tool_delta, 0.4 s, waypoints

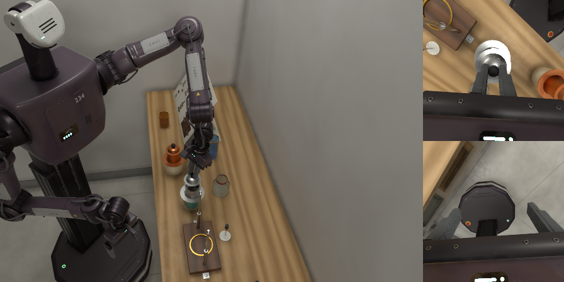R -240 1110 554, 0 100 0, -55 0 -84, 110. L -8 1005 790, -15 98 -15, -71 0 71, 17. Base. Camera 1211, 5 72 69, 100 -6 0

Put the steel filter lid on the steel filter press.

R500500500500500500500 L496498515500500500495 B500500500
